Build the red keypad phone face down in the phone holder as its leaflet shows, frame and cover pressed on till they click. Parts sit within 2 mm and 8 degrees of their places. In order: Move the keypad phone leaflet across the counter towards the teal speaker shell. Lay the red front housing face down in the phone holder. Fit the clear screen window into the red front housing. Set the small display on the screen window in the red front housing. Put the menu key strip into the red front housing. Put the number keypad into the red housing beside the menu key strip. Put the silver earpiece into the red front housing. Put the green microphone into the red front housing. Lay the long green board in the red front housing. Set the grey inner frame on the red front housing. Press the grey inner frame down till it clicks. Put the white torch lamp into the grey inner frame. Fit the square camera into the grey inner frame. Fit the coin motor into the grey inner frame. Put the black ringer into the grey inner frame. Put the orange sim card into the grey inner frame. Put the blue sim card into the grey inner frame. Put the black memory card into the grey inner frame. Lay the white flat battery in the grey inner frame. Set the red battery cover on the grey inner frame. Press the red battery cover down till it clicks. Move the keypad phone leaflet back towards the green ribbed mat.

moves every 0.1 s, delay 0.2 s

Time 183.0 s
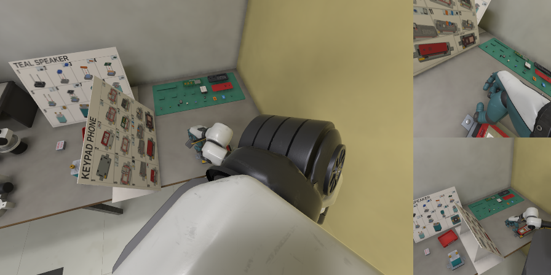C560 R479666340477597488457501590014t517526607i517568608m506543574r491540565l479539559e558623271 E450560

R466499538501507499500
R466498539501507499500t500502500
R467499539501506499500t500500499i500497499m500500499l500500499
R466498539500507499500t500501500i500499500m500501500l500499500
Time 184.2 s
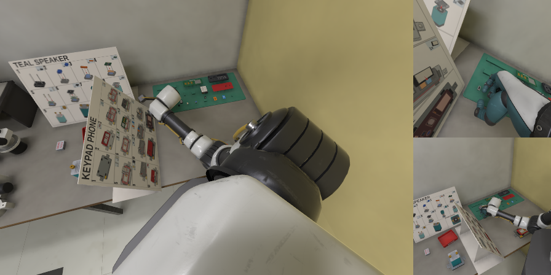C560 R440666389479598494482502598008t518530606i518564607m506543574r490541566l479539560e501622303 E450560

R499502501
hold
hold
hold
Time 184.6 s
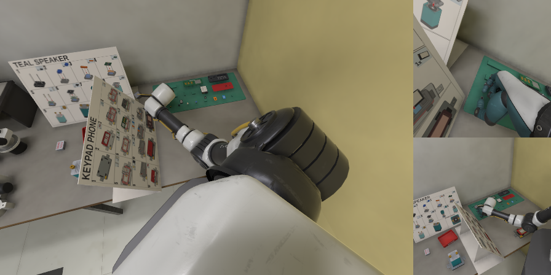C560 R437668392479598495485501599008t518530606i518564607m506543574r490541566l479539560e499621304 E450560

R500499499
hold
hold
hold
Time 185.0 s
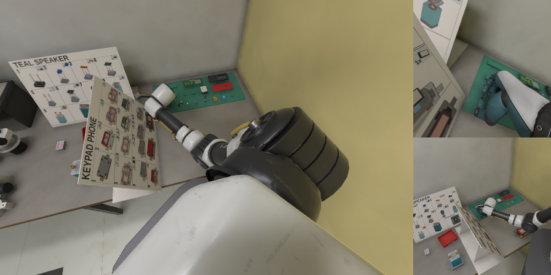C560 R437668392479598496485501599008t518530606i518564607m506543574r490541566l479539560e499621304 E450560

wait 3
R501498498
hold
R501497498
hold
hold
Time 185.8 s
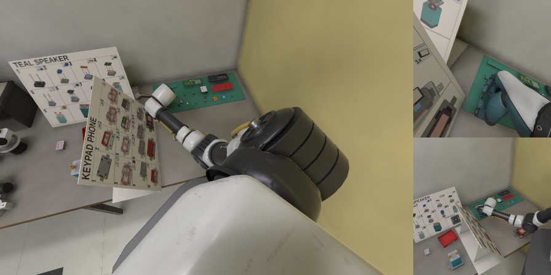C560 R438668392479598496485501599008t518530606i518564607m506543574r490541566l479539560e499621304 E450560

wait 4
R501502498501500500500
R502505498
R502504498
hold
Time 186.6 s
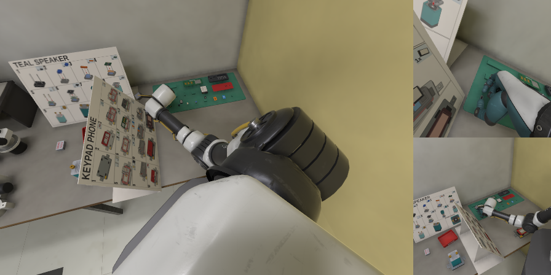C560 R438670391479598496485501599008t518530606i518564607m506543574r490541566l479539560e500621304 E450560

hold
R500498498t499505500i500495500
hold
Rt500504500i501495500
R500498499i500495500
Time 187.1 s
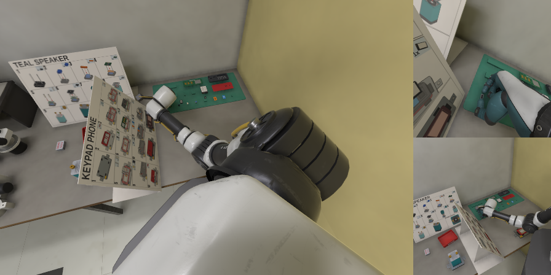C560 R438670391479598496485500599003t517534606i518560608m506543574r490541566l479539560e500622303 E450560

Rt500499500i500499500
Rt500499499i500498499m500500499l500500499
Rt500501498i500498498m500500497r500500497l501500497
Rt501503499i501496499
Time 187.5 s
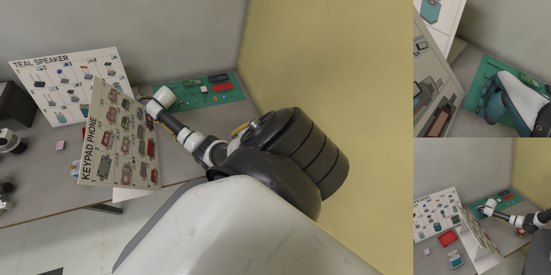C560 R438670391479598496485500599002t517534606i518558608m506543574r490541566l478539560e500621303 E450560

Rm500500497r500500497l501500497
Rt500503499m500500497r499500497l500500497
Ri500497498m500500497
R500497499m500500497r500501498l500501498
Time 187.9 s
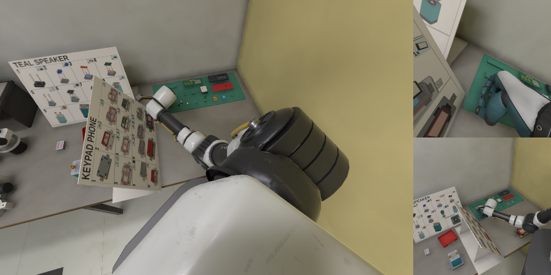C560 R438670391479598496485500599002t518534607i519557608m506544570r490541562l479539556e500621303 E450560

R501491498
R503484496
R509485488
R517491480
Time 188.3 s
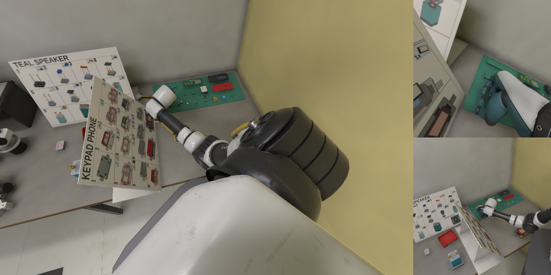C560 R439666390479598496485500599002t518534607i518557608m507544567r490541560l479540554e501622303 E450560

R526496469
R532497463
R535499459
R535499459
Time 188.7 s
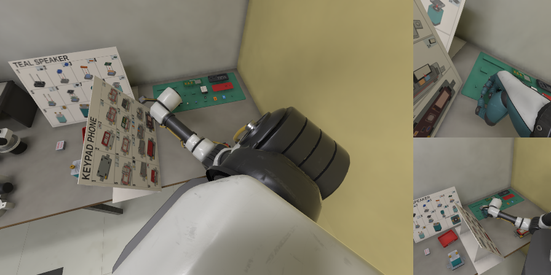C560 R448665380479598497485500599002t518534607i518557608m507544567r490541560l479540554e512628294 E450560

R536499458
R535499459
R535499459
R534499459499499500500
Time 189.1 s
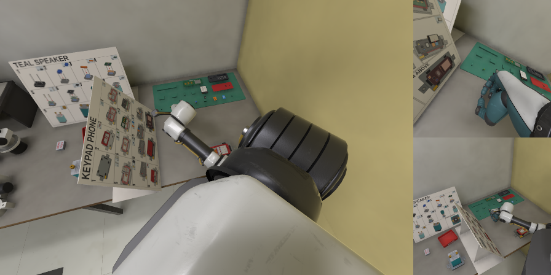C560 R465665361479598497485500599002t518534607i518557608m507544567r490541560l479540554e529631280 E450560

R535499459
R535500459
R534500459
R534500459
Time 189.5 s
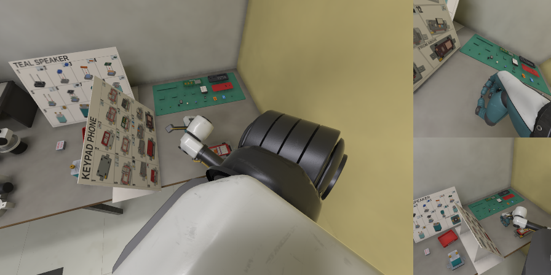C560 R478665346479598496484500599002t518534607i518557608m507544567r490541560l479540554e546628265 E450560

R533499461
R530499465
R522502474
R513504483
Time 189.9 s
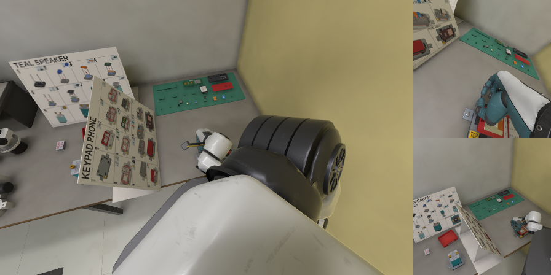C560 R493665328479598496484500599002t518534607i518557608m507544567r490541560l479540554e561619249 E450560

R505504492500499499500
R501503497
hold
hold
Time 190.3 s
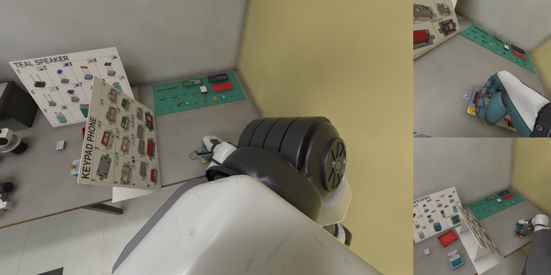C560 R495666325479598496484500599002t518534607i518557608m507544567r490541560l479540554e564615244 E450560

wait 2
R498499500
R497499501
R497500501
hold
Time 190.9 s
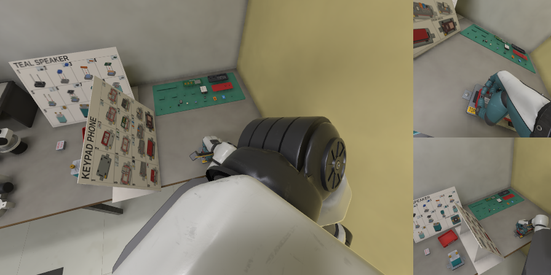C560 R495667326479598496483500599002t518534607i518557608m507544567r490541560l479540554e564615245 E450560

hold
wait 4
R499501500
R500502500499500501500
R500503500
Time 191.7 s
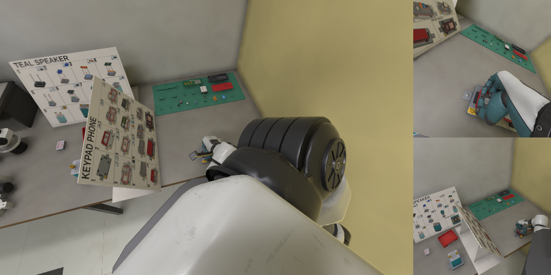C560 R495667326479598496484501599002t518534607i518557608m507544567r490541560l479540554e564615245 E450560

R500502500
R499501500
hold
hold
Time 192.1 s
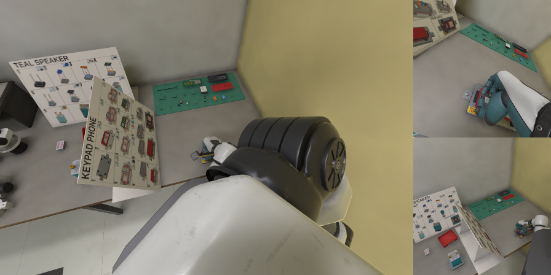C560 R495668326478597495483501599002t518534607i518557608m507544567r490541560l479540554e565615246 E450560

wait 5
R498499501
hold
hold
hold
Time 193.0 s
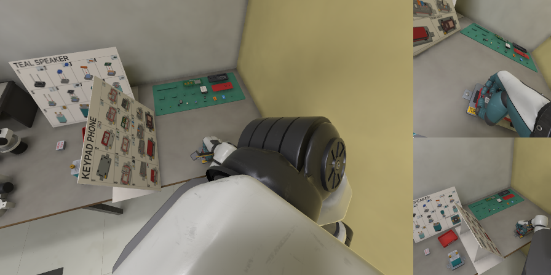C560 R495668326478597495483501599002t518534607i518557608m507544567r490541560l479540554e565615246 E450560

R499499499
hold
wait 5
Rt500502499i500499500
Rt500499500i500499500
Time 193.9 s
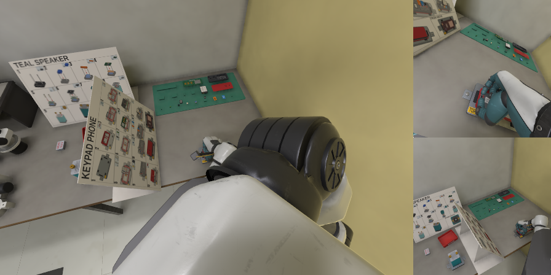C560 R495669326478597495483501599002t518534607i518557608m507544567r490541560l479540554e565615246 E450560

Rt500498500i500502500
Rt500496500i500504500
Rt500499500i499505500m500500502r500500502l500500501
Rm500500504r500499503l500499502
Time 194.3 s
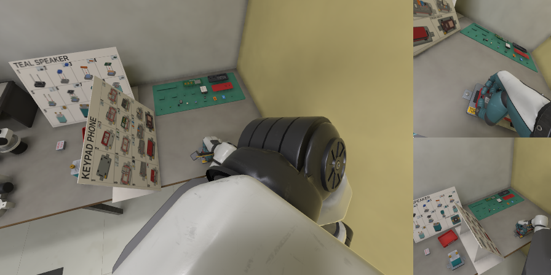C560 R495669326478597495483501599006t518531607i518560608m506544567r490541560l479540554e565615246 E450560

R500495500m500500505r500498503l500498503
R504489501m500500502r500499503
R504488501m500500502l500500502
R502493500m500500502r500500502
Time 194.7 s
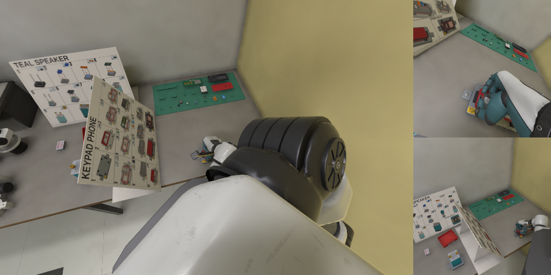C560 R496667326478597495484501599007t518532607i518562608m507543572r491540563l478538557e567614247 E450560

Rl501500501
Rr499500501l501500502
hold
B500500505
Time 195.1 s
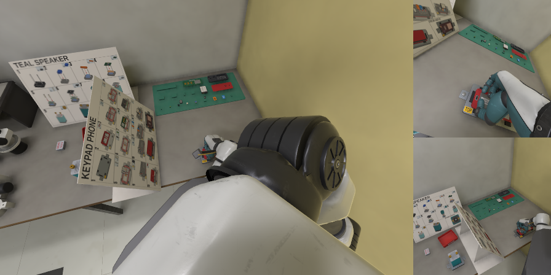C560 R497665326478597495483501599007t518532607i518562608m507543574r490540565l479538559e569613248 E450560

B501499518
B502499535
R498499501 B504498550
B505498562
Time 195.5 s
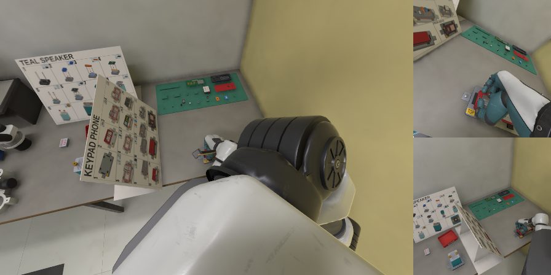C560 R497665326478597495483501599007t518532607i518562608m507543574r490540566l479539560e569613248 E450560

B505498567
B504498565
B504498555
B503499542
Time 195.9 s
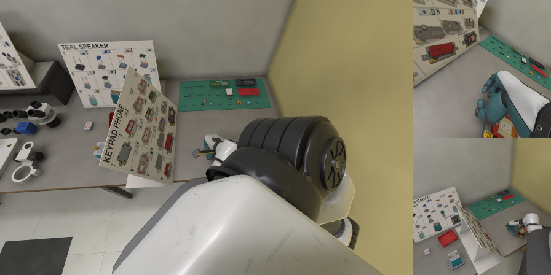C560 R497665326478597495483501599007t518532607i518562608m507543574r490540566l479539560e569613246 E450560

B501499524
hold
hold
hold
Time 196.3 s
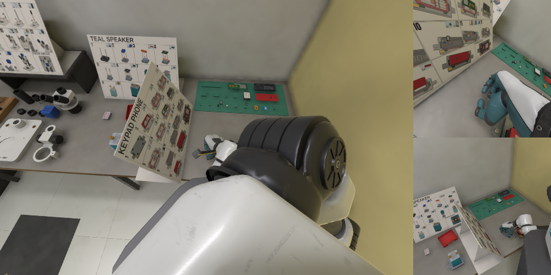C560 R497665326478598495484501599007t518532607i518562608m507543574r490540566l479539560e569613247 E450560

hold
hold
R497499512500495500500i500499499
R495499524500489500500t500501500i500499500
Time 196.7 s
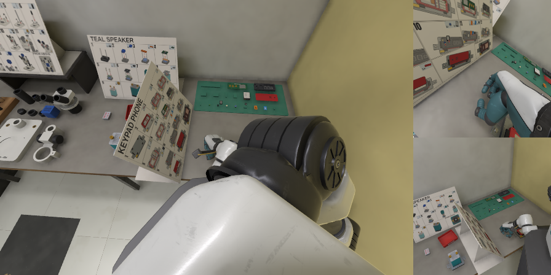C560 R497665326478597495483501599007t518532607i518562608m507543574r490540566l479539560e569613248 E450560

R494499535500484500500
R493500540500481500500
R492499544501479500500
R491498547501478500500
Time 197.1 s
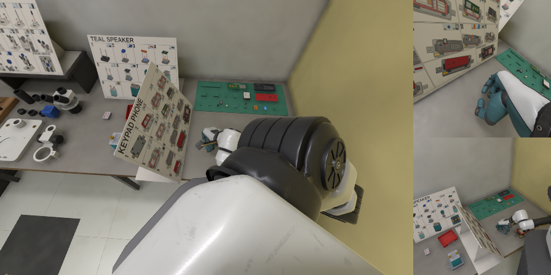C560 R495666339480597491464501593005t518532606i518562608m507543574r490540566l479539560e580607275 E450560

R492498547500478500500
R495498546500479500500
R498498544501480500500
R501498540501481500500
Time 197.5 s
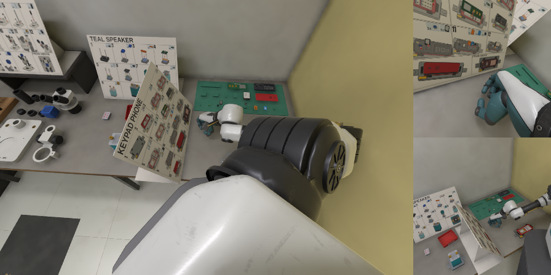C560 R493666357484597485436501577005t518533606i518562608m507543574r490540566l479539560e581594304 E450560

R502499536500481499500
R504499535499481499500
R505498535499480499500
R507497536499480499500
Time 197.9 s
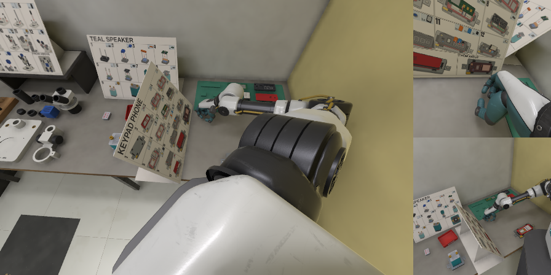C560 R495666374489598481418502557005t518533606i518562608m507543574r490540566l479539560e575590317 E450560

R507498534500479499500
R507498533500480499500
R507499531500481498500
R506502525500484498500
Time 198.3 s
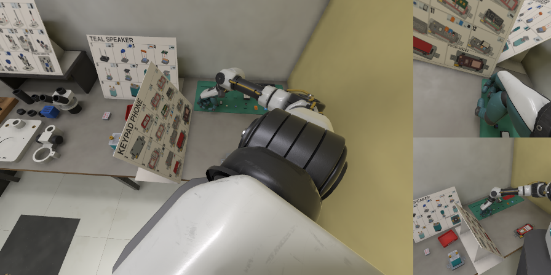C560 R499665388496597478405503531005t518533606i518562608m507543574r490540566l479539560e560596325 E450560

R503506517500489499500
R502505507500494499500
R501502501
hold
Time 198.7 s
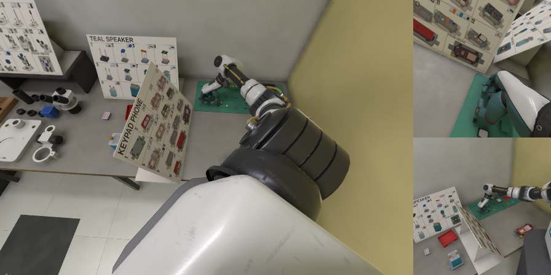C560 R501668396501597477401504514005t518533606i518562608m507543574r490540566l479539560e543599332 E450560

hold
hold
hold
hold
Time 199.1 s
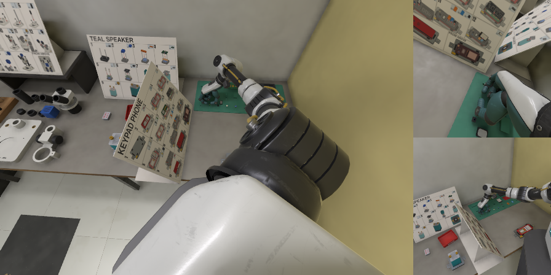C560 R501668397501597477401505514005t518533606i518562608m507543574r490540566l479539560e542599332 E450560

R501498498
hold
hold
hold
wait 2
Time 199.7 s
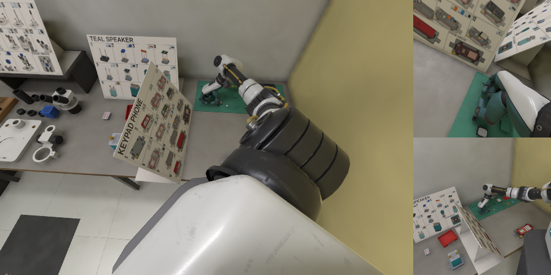C560 R502668396501597477401505514005t518533606i518562608m507543574r490540566l479539560e543599332 E450560

hold
R501501498500501500500
R502504498
R502504498500501500500
hold
R499498498
Rt500504500i501495500
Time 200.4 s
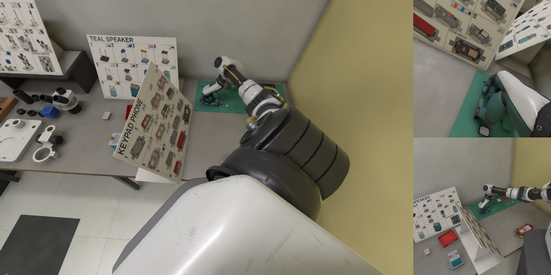C560 R502670396501597477401505515005t518533606i518562608m507543574r490540566l479539560e542599332 E450560

hold
Ri501494500
Rt500502500i501495500
Ri501495500
